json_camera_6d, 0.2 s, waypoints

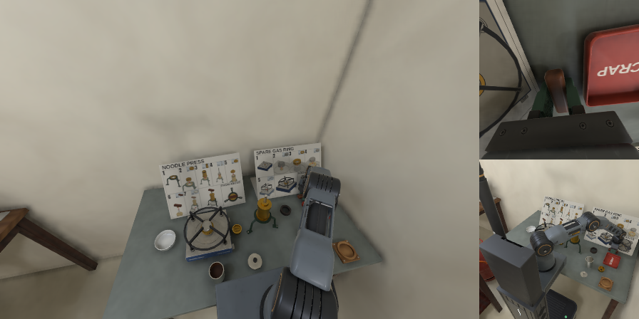R 388 219 962, -1 78 63, 23 61 -76, 23. Base. Camera 803, 0 -77 -64
{"arm": {"position": [0.388, 0.219, 0.962], "rotation": [0.974, -0.136, 0.180, 0.225, 0.613, -0.757], "gripper": 0.023}, "base": [0.000, 0.000, 0.000]}

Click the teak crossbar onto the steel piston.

{"arm": {"position": [0.387, 0.204, 0.949], "rotation": [0.974, -0.136, 0.179, 0.225, 0.614, -0.757], "gripper": 0.000}, "base": [0.000, 0.000, 0.000]}
